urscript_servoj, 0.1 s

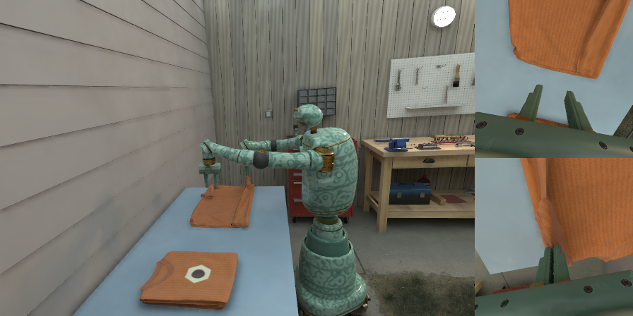R joints 83 43 -68 99 124 -128 8, 514 -225 149, 1 -1 -100, 100 2 1, 3. L joints 105 18 -80 38 129 -127 -25, 660 244 245, 0 1 -100, -100 0 0, 38. Torso joints 285. Base. Camera 317 1478 723, 15 -96 -25, -99 -13 -7
servoj([1.4407, 0.7433, -1.1808, 1.7341, 2.1719, -2.2380, 0.1401]) # right
rq_move(248) # right
servoj([1.8393, 0.3141, -1.3998, 0.6603, 2.2480, -2.2145, -0.4398]) # left
rq_move(168) # left
set_torso([0.285])
set_base([0.000, 0.000, 0.0000])

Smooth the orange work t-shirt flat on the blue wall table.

servoj([1.4754, 0.7982, -1.2093, 1.8476, 2.2367, -2.2385, 0.2165]) # right
rq_move(254) # right
servoj([1.8394, 0.3143, -1.4000, 0.6613, 2.2474, -2.2141, -0.4393]) # left
set_base([0.000, 0.000, -0.0003])
